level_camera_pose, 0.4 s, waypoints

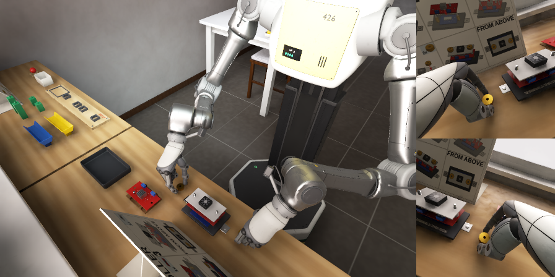R -95 673 501, 26 94 -23, -66 0 -76, 16, tips 15 30 134, 16 74 136, 7 49 69, -11 47 60. L 97 674 334, -26 94 22, 65 0 76, 14, tips 15 -29 134, 16 -71 135, 7 -48 69, -11 -47 60. Base. Camera 690, 0 68 74, 100 0 0
R476668375526594477434500424016t500500500i500500500m500500500r500500500 L524668333474594522565500576014t500500500i500500500m500500500r500500500 B500500500

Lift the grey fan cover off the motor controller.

R476668375526594478434500424031t498487500i500506500m499499511r500497510 L524669333474594522565500576032t498513501i500492500m499501511r500503510
